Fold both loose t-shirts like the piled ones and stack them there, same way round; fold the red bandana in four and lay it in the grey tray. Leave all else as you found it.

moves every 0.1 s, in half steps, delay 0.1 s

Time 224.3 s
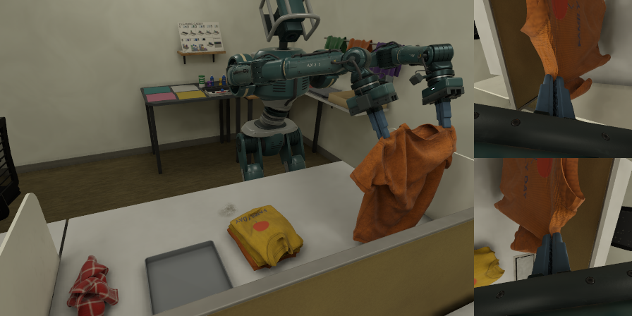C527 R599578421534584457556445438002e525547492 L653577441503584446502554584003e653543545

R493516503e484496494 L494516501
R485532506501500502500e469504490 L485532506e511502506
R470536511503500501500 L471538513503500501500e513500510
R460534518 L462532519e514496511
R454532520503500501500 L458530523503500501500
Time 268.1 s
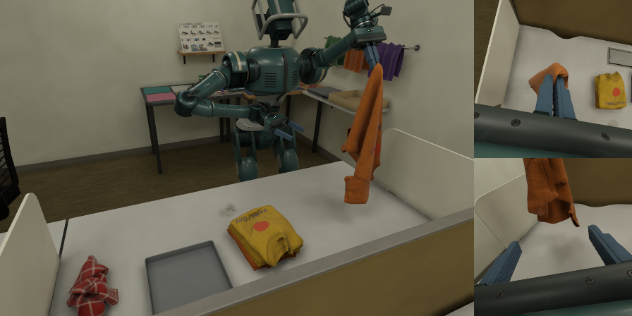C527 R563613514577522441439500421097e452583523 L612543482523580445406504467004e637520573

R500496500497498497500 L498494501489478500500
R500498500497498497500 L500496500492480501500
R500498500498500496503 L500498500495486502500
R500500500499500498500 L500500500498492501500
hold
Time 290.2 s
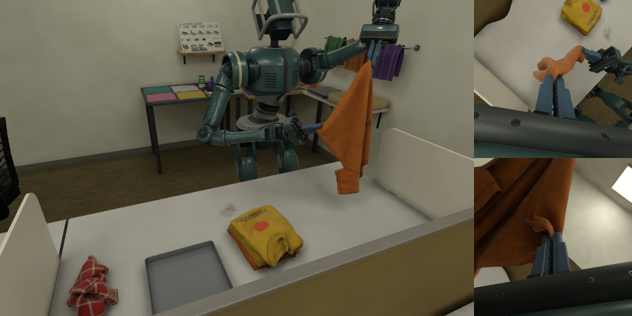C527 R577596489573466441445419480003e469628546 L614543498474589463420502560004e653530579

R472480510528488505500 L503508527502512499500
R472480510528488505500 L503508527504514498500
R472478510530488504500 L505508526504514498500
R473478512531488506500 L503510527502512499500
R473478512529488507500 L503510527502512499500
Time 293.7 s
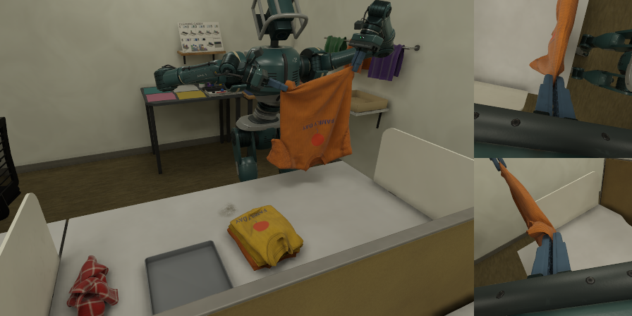C527 R547564505593535492492500400003e430564541 L613553530468594487462500592004e667538592

hold
hold
hold
hold
hold
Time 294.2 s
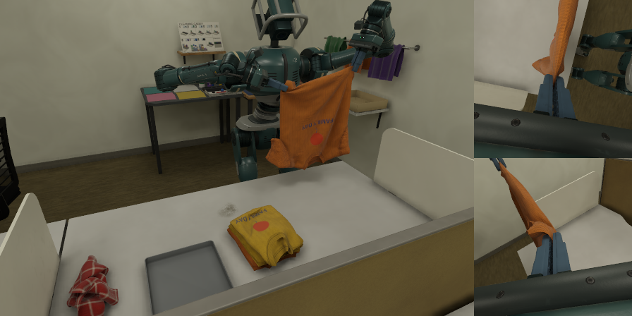C527 R547564505593535492492500400003e430564541 L613553530468594487462500592004e667538592

hold
hold
hold
hold
hold
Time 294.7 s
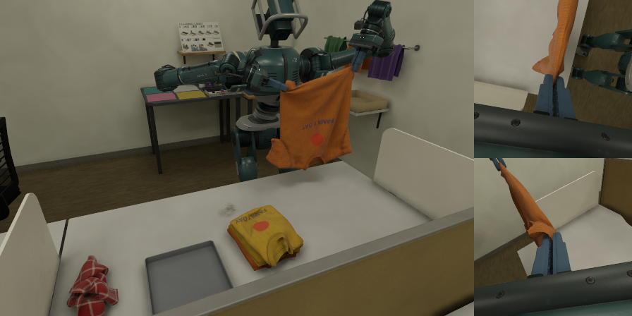C527 R547564505593535492492500400003e430564541 L613553530468594487462500592004e667538592

hold
hold
hold
hold
hold
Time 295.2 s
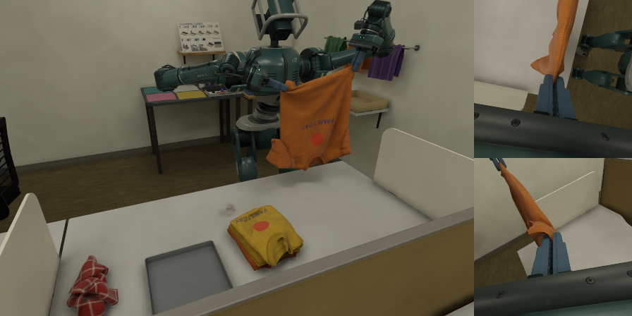C527 R547564505593535492492500400003e430564541 L613553530468594487462500592004e667538592

hold
hold
hold
hold
hold
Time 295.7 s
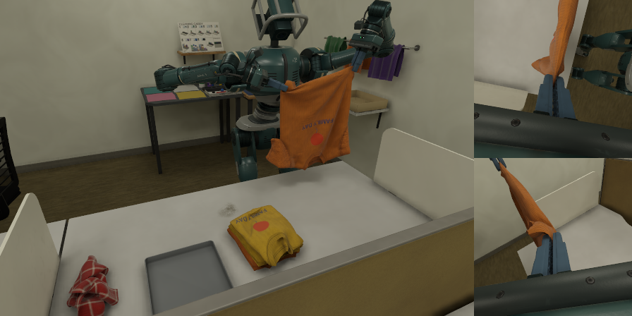C527 R547564505593535492492500400003e430564541 L613553530468594487462500592004e667538592

hold
hold
hold
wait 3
B499500500
B491500500
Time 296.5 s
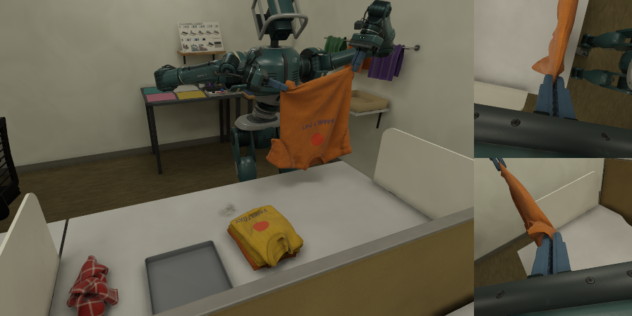C527 R547564505593535492492500400003e430564541 L613553530468594487462500592004e667538592

B478500500
B463500499
B451500499
B443500499
B439501499
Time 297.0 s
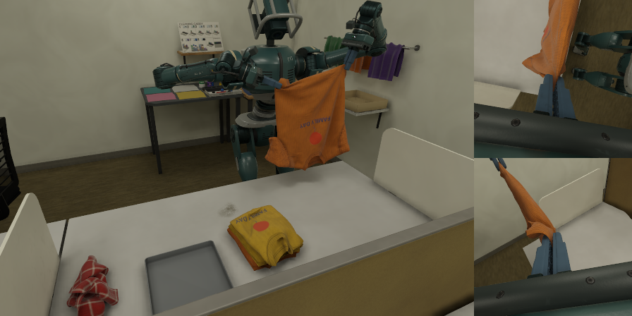C527 R542564518593535492492500400003e425564555 L608554542468594488462500593004e662538604

B441501499
B448500500
B458500500
B470500500
B485500499
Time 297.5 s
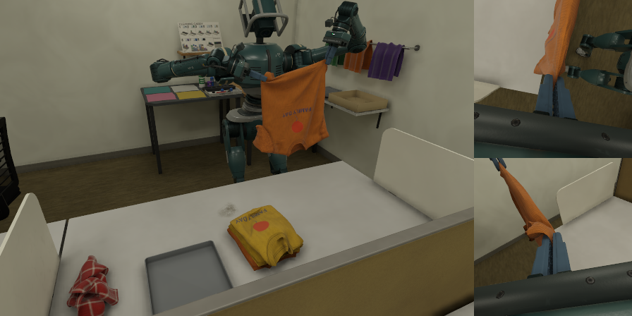C527 R531564546593535492491500400003e415564582 L598553570469594487462500593004e652538632

hold
hold
hold
hold
hold
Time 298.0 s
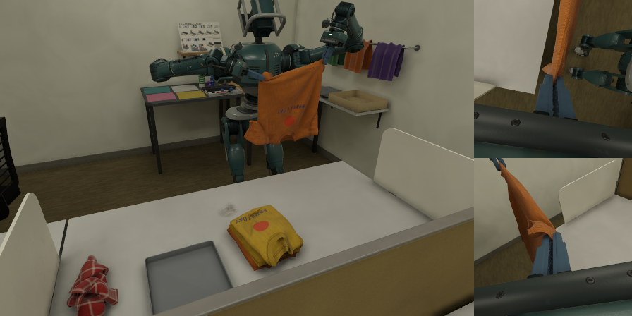C527 R530564548593535492491500400003e414564586 L597554573468594488462500593004e650538635

hold
hold
hold
hold
hold
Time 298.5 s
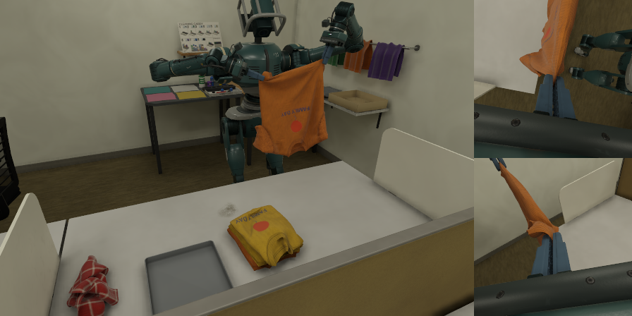C527 R530564549593535492491500400003e414564586 L597554573468594487462500593004e650538635

hold
hold
hold
hold
hold
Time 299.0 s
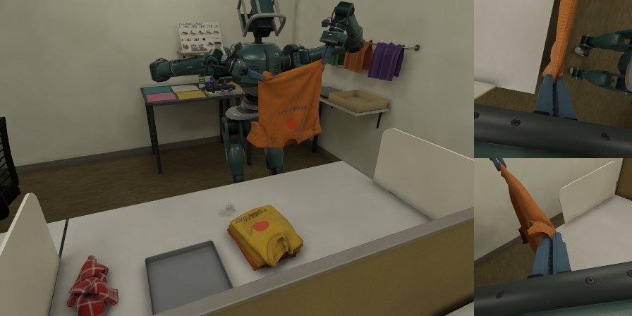C527 R530564549593535492491500400003e414564586 L597553573468594487462500593004e650538635

hold
hold
hold
hold
hold
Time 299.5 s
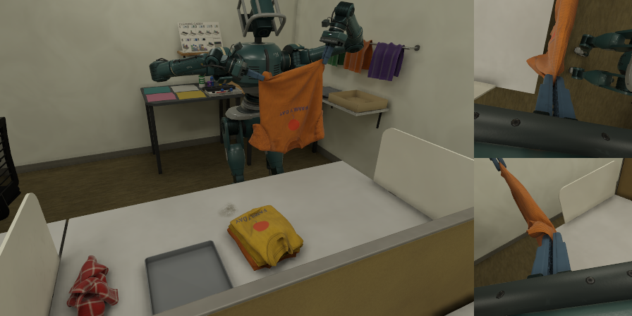C527 R530564549593535492491500400003e414564586 L597553573468594487462500593004e650538635

hold
hold
hold
hold
hold
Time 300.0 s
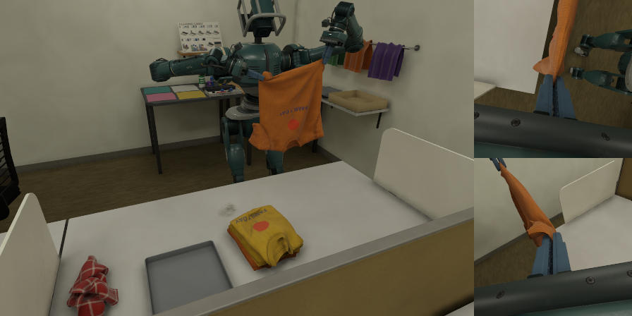C527 R530564549593535492491500400003e414564586 L597553573468594487462500593004e650538635

hold
hold
hold
hold
hold
